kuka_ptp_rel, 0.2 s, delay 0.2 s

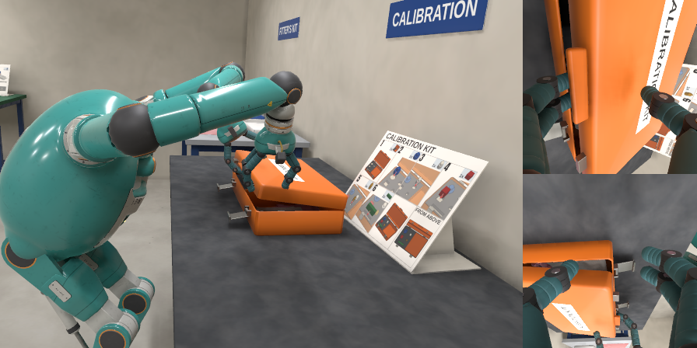R joints 115 88 -65 89 121 -97 -157, 517 -293 175, -7 34 -94, -98 -20 0, 66, tips 0 -42 145, 12 40 147, -12 41 147. L joints 144 45 -85 120 -97 94 118, 470 13 152, 56 12 -82, 80 18 57, 67, tips 0 42 145, 12 -42 147, -12 -42 147. Torso joints 340. Base. Camera 487 -1234 441, 1 97 -25, 100 0 7

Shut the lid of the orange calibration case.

R: GRIP(66.0)
L: PTP_REL {A1 -0.74, A2 -0.61, A3 0.22, A4 1.74, A5 0.18, A6 -0.32, A7 2.02}
L: GRIP(64.0)
